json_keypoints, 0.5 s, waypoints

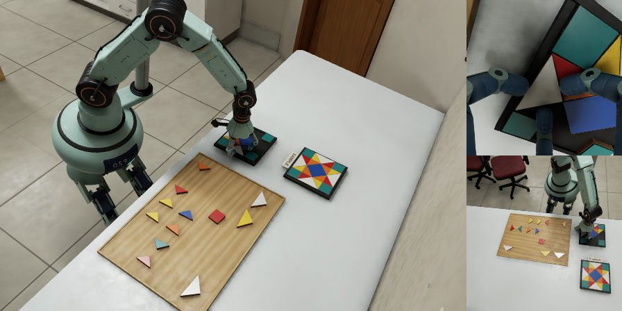R 331 307 21, -1 -1 -100, -22 98 -1, 35, tips 0 -25 132, 22 13 132, -22 13 132. Base. Camera 987 -475 1036, -45 53 -72, 70 71 8
{"arm": {"points": [331.4, 308.1, 141.5, 336.7, 280.4, 21.7, 324.8, 333.9, 21.3], "thumb": [0.0, -25.4, 132.0], "index": [22.1, 12.7, 132.3], "middle": [-21.7, 12.7, 132.0]}, "base": [0.0, 0.0, 0.000]}

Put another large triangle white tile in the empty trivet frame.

{"arm": {"points": [362.7, 293.7, 167.3, 360.0, 262.4, 47.5, 363.9, 323.6, 47.1], "thumb": [0.0, -28.4, 132.0], "index": [25.1, 14.7, 132.3], "middle": [-24.7, 14.7, 132.0]}, "base": [0.1, 0.1, 0.000]}
